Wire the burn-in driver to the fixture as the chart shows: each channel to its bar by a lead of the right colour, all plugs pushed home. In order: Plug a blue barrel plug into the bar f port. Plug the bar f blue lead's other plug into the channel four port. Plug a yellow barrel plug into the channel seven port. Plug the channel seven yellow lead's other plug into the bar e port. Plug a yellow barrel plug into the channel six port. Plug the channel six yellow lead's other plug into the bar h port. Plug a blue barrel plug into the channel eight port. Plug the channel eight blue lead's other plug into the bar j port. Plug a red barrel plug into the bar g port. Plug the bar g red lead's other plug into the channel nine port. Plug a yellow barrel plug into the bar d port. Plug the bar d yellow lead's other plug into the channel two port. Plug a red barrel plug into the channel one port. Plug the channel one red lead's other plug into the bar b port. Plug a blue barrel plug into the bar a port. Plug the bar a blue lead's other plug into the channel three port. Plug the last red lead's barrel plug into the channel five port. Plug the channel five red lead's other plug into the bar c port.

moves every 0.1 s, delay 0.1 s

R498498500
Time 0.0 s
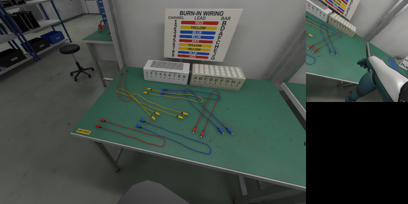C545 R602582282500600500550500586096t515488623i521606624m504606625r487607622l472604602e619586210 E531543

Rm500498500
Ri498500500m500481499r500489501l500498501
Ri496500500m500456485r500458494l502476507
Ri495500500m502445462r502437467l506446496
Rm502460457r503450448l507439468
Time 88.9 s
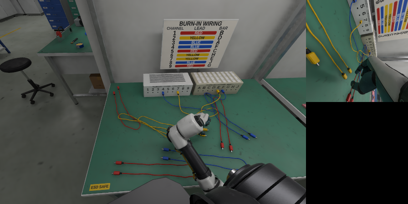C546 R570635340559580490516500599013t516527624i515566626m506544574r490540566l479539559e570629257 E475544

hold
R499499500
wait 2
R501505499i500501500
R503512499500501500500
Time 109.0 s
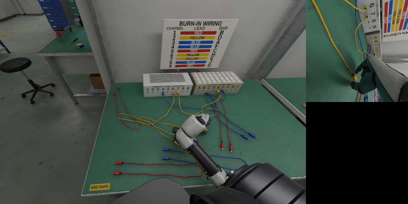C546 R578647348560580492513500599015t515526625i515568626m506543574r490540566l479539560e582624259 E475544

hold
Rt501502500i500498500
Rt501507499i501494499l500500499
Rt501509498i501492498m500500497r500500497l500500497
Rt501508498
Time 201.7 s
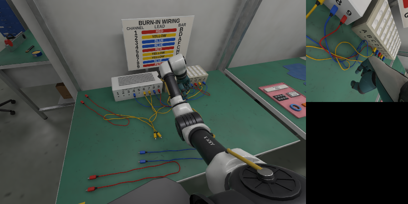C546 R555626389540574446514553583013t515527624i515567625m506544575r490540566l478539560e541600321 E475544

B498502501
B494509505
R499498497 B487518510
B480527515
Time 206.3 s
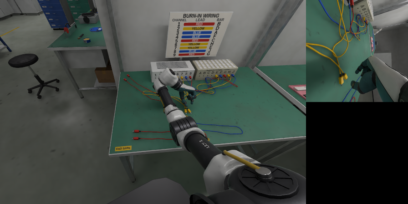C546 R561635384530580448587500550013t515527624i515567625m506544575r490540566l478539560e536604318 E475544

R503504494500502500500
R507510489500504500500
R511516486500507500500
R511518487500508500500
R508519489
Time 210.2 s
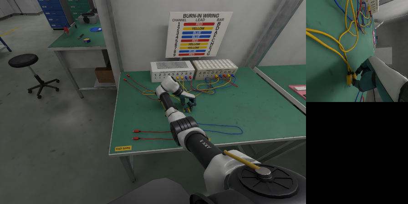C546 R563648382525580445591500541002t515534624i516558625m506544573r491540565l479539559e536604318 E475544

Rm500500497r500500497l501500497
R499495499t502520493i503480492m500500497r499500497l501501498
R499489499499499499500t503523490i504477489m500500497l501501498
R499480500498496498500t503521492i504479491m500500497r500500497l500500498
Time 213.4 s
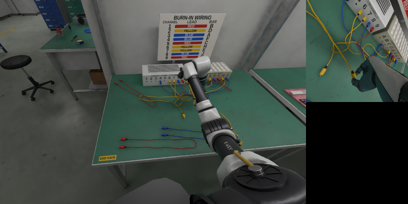C546 R573627386526583450508550587002t517535624i516558625m507545562r490543556l478542551e567603316 E475544

B510442500
B510442500
B510443500
B510445500
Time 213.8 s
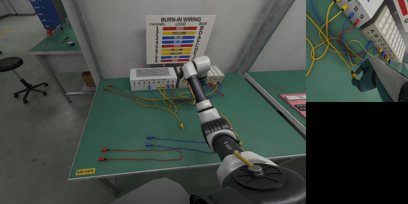C546 R572627386525583450508550587002t516535624i516558625m507545562r490543556l478542551e566603315 E475544

B509449500
B508453500
B507459500
B506467500
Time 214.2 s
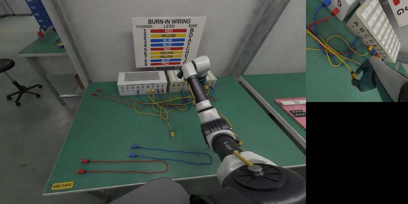C546 R572627386525583450508549587002t516535624i516558625m507545562r490543556l478542551e565603315 E475544

B505475500
B504483500
B502492500
hold
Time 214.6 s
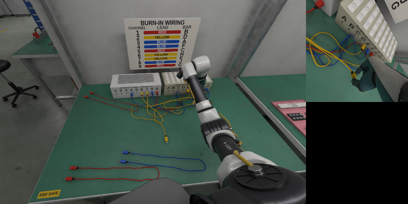C546 R571627385525583450508550586002t516535624i516558625m507545562r490543556l478542551e565603315 E475544

hold
hold
hold
hold
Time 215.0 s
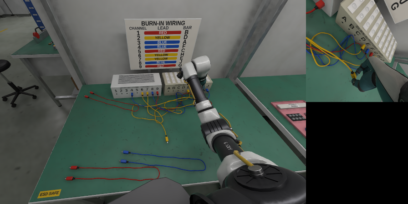C546 R572627386526583450508550587002t516535624i516558625m507545562r490543556l478542551e566603316 E475544

hold
Rt500512496
hold
hold
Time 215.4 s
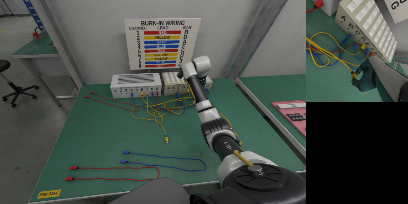C546 R572627386526583450508550587002t515535624i516558625m507545562r490543556l478542551e566603316 E475544

hold
hold
hold
R499497499500495503500
R498497499500489506500
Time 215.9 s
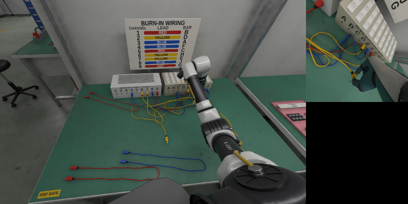C546 R572627386525583450507550587002t515535624i516558625m507545562r490543556l478542551e567603315 E475544

R498497501500481509500
R496497502500476510500
R495496504502470511500t501513496i502488496
R493496505503467511500t501515495i502485495m500500501
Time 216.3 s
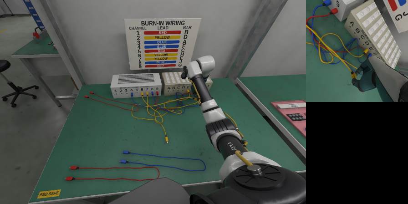C546 R571627387529587459472548583002t515535624i516558625m507545562r490543556l478542551e573601314 E475544

R492495505505465511500t501518494i503483493
R491495506506465510500t502520493i504480492
R492495506508465510500t502522491i504477490
R492495506510466509500t503524490i503475488
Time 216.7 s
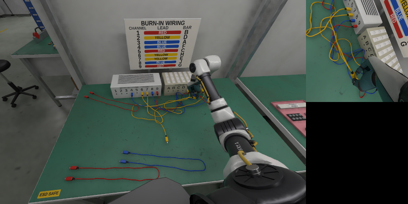C546 R568626391532592477435538566000t515536624i520558626m507545563r490543556l478542551e579598313 E475544

R492496505511466509500
R492496505513467509500t506523490
R492497506515467508500
R492498507517468508500
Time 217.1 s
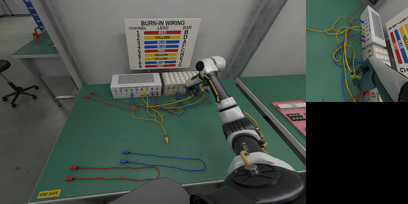C546 R565626394524597505408521534000t514536624i516558626m507545563r490543556l478542551e587595311 E475544

R491500508519469508500
R493504510521471508500
R494510513523475508500
R494516517523481508500
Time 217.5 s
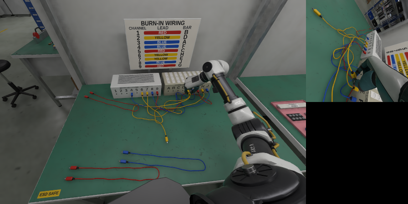C546 R561627400505593537400507497000t515536624i516558626m507545563r490543556l478542551e592593308 E475544

R495520518520490506500
R496522518514498505500
R497519513508502503500
R498513508504503502500t503520492i504479491m500500499
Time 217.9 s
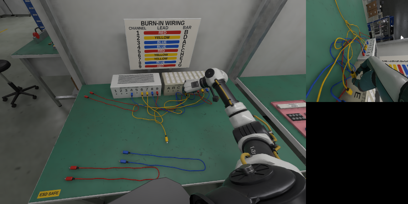C546 R559635408493581558401501486000t516536624i516558626m507545563r490543556l478542551e590596307 E475544

R499505503t502513496i503486495
R500501500501501500500t501510497i502489496
hold
hold
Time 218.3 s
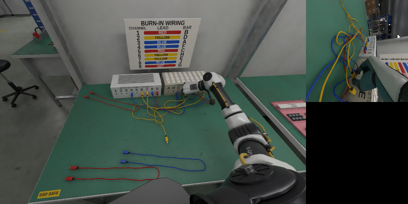C546 R559638410493580560401500489002t516535624i516558626m507545562r490543556l478542551e589597307 E475544

hold
hold
hold
hold
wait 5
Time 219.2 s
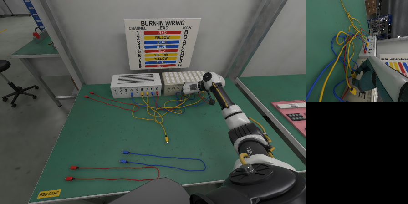C546 R558638410493580560401500489002t516535624i516558626m507545562r490543556l478542551e589598307 E475544

hold
hold
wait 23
R500497501500496500500
R501496504500492500500
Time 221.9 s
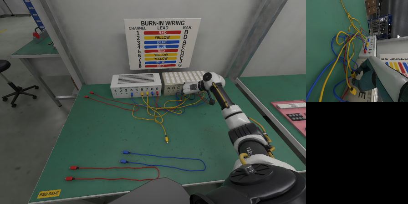C546 R559638410493580560401500488002t516535624i516558626m507545562r490543556l478542551e588597307 E475544

R501496506500493500500
R499497506
R499498505
R499497504
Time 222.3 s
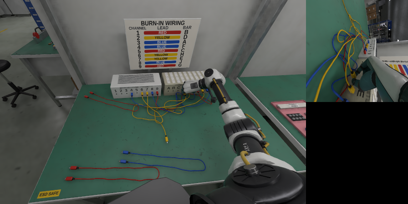C546 R559637413489580559402500481002t516535624i516558626m507545562r490543556l478542551e584596312 E475544

R499498502
R499498502
R499498502
R499497503
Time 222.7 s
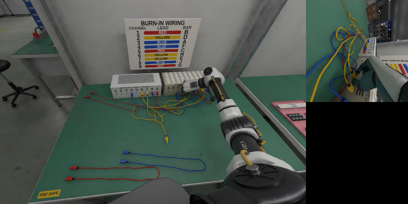C546 R558638414489580559402500481002t516535624i516558626m507545562r490543556l478542551e582595314 E475544

R499497502
R499498501
hold
R500497499
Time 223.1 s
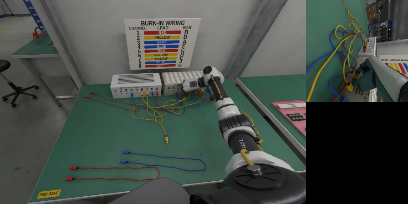C546 R558637415489580559402500481002t516535624i516558626m507545562r490543556l478542551e580595315 E475544

Rt500514495i502486495
Rt500511496i502489496
hold
hold
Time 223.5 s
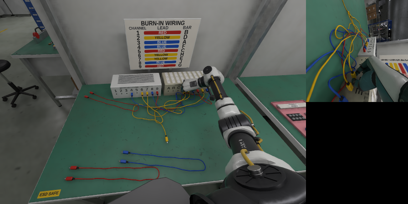C546 R558637415489580559402500481001t516535624i516558626m507545562r490543556l478542551e580595315 E475544

R499498499
hold
hold
Rt499512496i501487495
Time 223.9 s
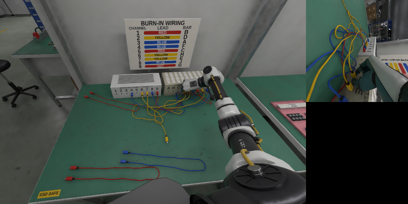C546 R558637415489580559402500481001t516535624i517558626m507545562r490543556l478542551e580595315 E475544

Rt499511497i501488496
Rt500512496i502487495
Rt500515495i503485494
R500498500500499500500t501521492i504479491m500500501
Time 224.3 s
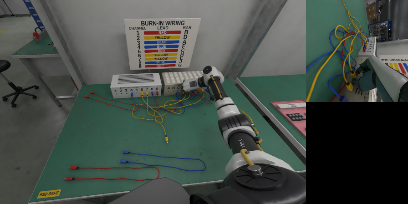C546 R558637415489580559402500481001t516535624i516558625m507545562r490543556l478542551e580595315 E475544

R500498501500496500500t502528488i505472487
R500498503500494500500t503532485i506469484
R500498504501493500500t503533483i507466481
R499498505501494500500
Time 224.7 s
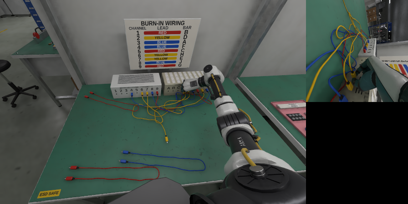C546 R559637416485580558403500476000t517537624i516558625m507545563r490543556l478542551e577592319 E475544

R499498506
R498498506501498499500t501531484
R498499506
R498499506t497529485
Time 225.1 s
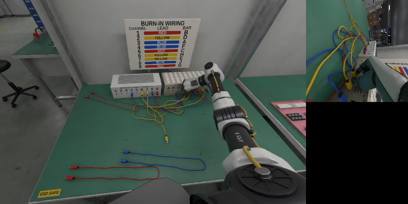C546 R559637418482580557404500471000t521538623i516559626m507545563r490543556l478542551e574589323 E475544

hold
R501498504500502500500
R501498502501505500500t499530485
R500498499501508500500
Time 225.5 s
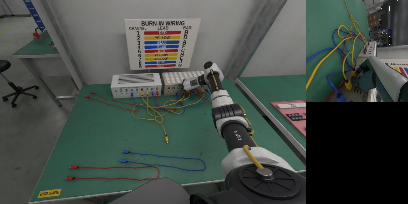C546 R558637418482580557404499471000t520539623i516559626m507545563r490543556l478542551e574589323 E475544

R500498498501509499500
R500498498501507499500
hold
R501497499501502500500
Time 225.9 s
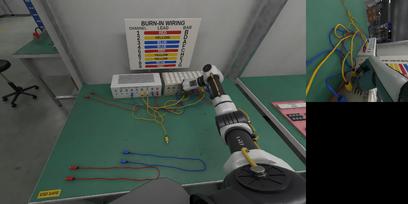C546 R558637417488580559402500480000t520538623i516559626m507545563r490543556l478542551e578594317 E475544

hold
hold
Rt500527487i507468483
Rt500513495i503484494
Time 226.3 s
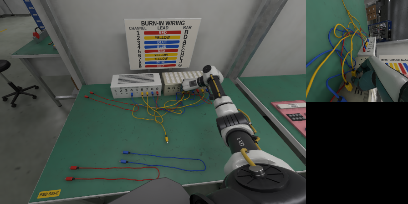C546 R558637416488580559402500480000t520538623i516559626m507545563r490543556l478542551e579594317 E475544

Rt500499500i500501500
Rt500498500i500503500
R501498499t499496500i499504500
Rt498494500i499503499m500500502r500499502l500499501
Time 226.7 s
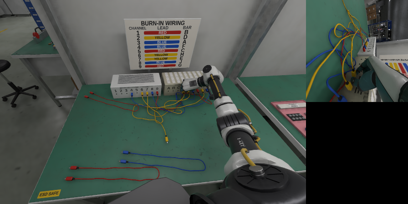C546 R558637417488580559402500481003t520536623i516563626m507545563r490543556l478542551e579594317 E475544

Rt496494501i499503499m500498506r500500504l501498505
Rt496496501m500499504r500499504l500499504
Rt496496502m500498505r500498506l500499502
Rt496498501i500499500m499500507r500498506l500499505
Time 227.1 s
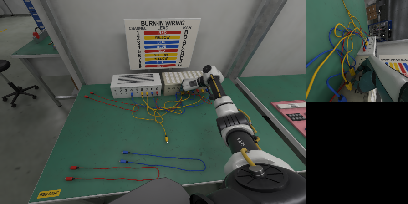C546 R558637417488580559402500481007t518532624i515566625m507543568r490541561l478540555e579594317 E475544

Rt497503499i501494499m499500504r500499503l501499503
R500498499t497497500i500499500r500500501
Rt497496501m500501502r500500501l501500501
Rt496495501
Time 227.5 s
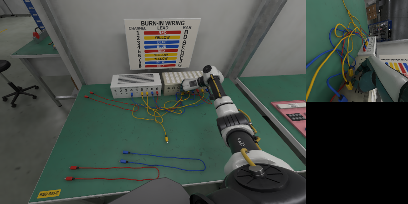C546 R558637416489580559402500481006t518533624i515564625m506543573r490540565l479539558e579594316 E475544

Rt496495501
Rt495494501l500500501
hold
Rt495494501
R500497499t494494501
R500495498500501500500t494493501
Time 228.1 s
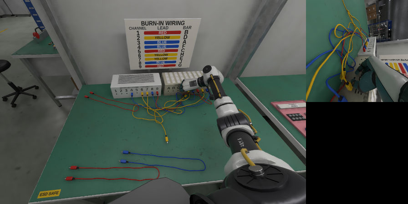C546 R558637416488580559402500481008t517531624i515565625m506544574r490540566l479539560e579594316 E475544

R500492497500504500500t494493501
R500491495501507500500
R500491493501511499500t494495500
R499491490501516499500t496497500
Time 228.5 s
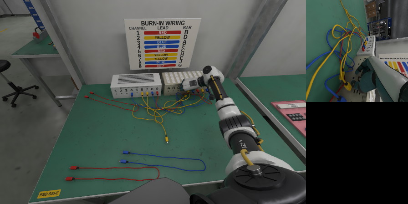C546 R558635415492580560401500487013t513526625i515565625m506544574r490540566l479539560e584596312 E475544

R497492489501520500500t502502500
R496494488502521500500t504504500
R496496489502521500500
R496497490502521500500t502503499
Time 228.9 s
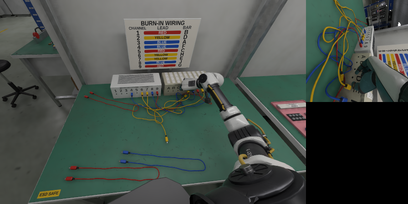C546 R558633412509579561401501514012t513527625i515565625m506544574r490540566l479539560e590601302 E475544

R497497491502521500500
R497498492502521500500t501501500
R497499492502521500500
R497499493502519499500
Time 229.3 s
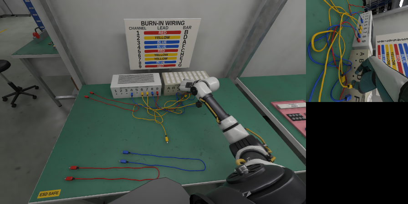C546 R558633409526578557409500541010t515530624i515565625m506544574r490540566l479539560e588607297 E475544

R498500494501515499500
R499501495501511499500
R499501497500507500500
hold
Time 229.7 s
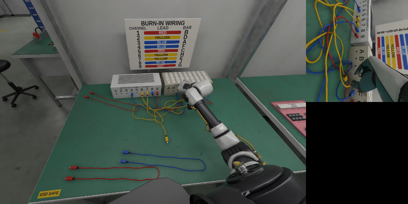C546 R558633407537577553418500558010t515530625i515565625m506544574r490540566l479539560e583612295 E475544

hold
hold
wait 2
R500501499501500499500t500498500i500501500
R501505501501501499500
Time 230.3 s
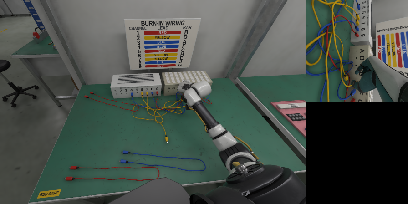C546 R558634407538577552419500559010t515529625i515565625m506544575r490540566l479539560e582613295 E475544

R502510502501502499500
R502512504502502499500
R502515504502502499500
R503515504502502498500
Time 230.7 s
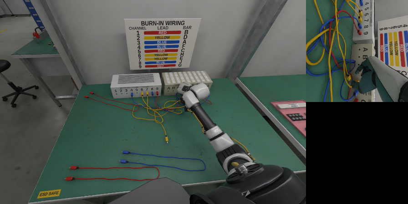C546 R559639408540575552421500561012t515528625i515566625m506544575r490540566l479539560e579615294 E475544

R503512504
R503509503
R502506502
R501504501
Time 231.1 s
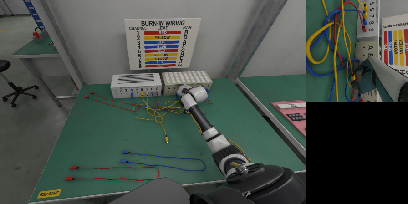C546 R561644410542574553421500562012t515528625i515566625m506544575r490540566l479539560e577616294 E475544

hold
hold
hold
Rt500503499i500499500
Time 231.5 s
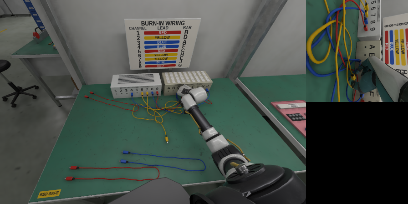C546 R561644410542574553422500562012t515528625i515566625m506544575r490540566l479539560e576616294 E475544

Rt501508498i501495499m500500498r500500499l500500499
Rt500502500i500499500m500500499r500500501l500501500
Rt500505499i500495499m500500499r500500499l500500499
Rt501509498i501491498m500500497r500500497l501500497
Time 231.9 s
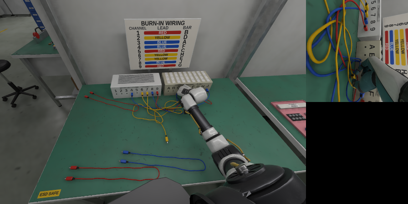C546 R561644410542574553422500562006t515533624i516563625m506544573r490540566l479539559e576616294 E475544

Rt500499500i499500500m500500501r499500500l501500500
Rt500503499i500497499m500499500r500500499l501500500
Rt500501500i500499500m500500497r500501498l500501498
Rt501505499i501495499m500500497r500500497l500500497
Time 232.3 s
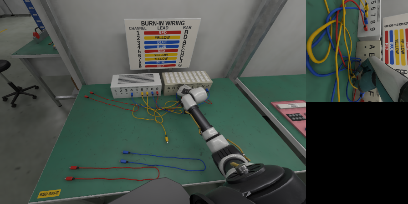C546 R561644410542574553421500562000t515537623i516558624m506543572r490540564l479539558e576616294 E475544

Rt500503500i500498500m500500497r500500497
Rt500501500m500500497r500500497l500500498
Rt500501500l500501498
Rm500500497r500501498
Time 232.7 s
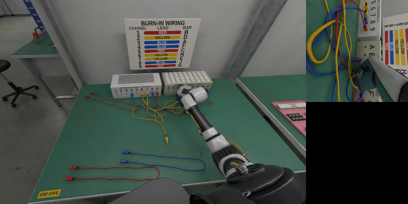C546 R561644410542574553421500562000t515538623i516556624m506544567r490541560l478540554e576616294 E475544

Ri500499500m500501498l500501499
Rr500501499
Rt500502500r500501499
Ri500498500
Ri500499500
Rt500500499
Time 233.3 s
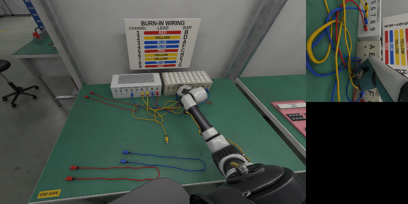C546 R561644410542574553421500562000t515539623i516556624m506545566r490542558l478541553e576616294 E475544

Rt500498500i500501500
Rt500496500i499504500
Rt500496500
Ri500503500
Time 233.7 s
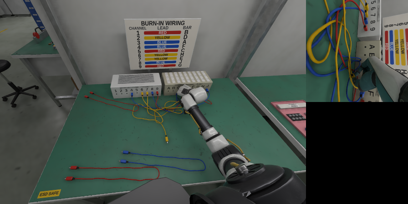C546 R561644410542574553421500562000t515537623i516558624m506545566r490542558l478541553e576616294 E475544

Ri500501500
hold
Rt501499501
R500499499
